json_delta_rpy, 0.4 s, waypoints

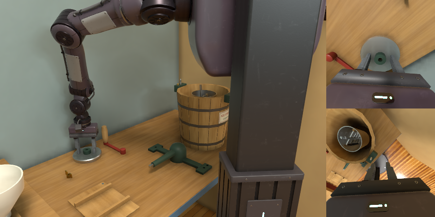R 403 -117 386, 0 0 -100, 4 -100 0, 30. L 362 548 28, 0 0 -100, 0 100 0, 56. Base. Camera -641 237 573, 94 -2 -34, -3 -100 -2

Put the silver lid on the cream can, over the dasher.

{"right": {"position": {"x": -0.1, "y": 0.0, "z": 0.0}}, "left": {"position": {"x": 0.0, "y": 0.1, "z": -0.2}, "rotation": {"roll": 0.1, "pitch": -0.1, "yaw": 0.0}, "grip": 0.18}, "base": {"forward": 0.0, "left": -0.1, "turn_left": 0.0}}
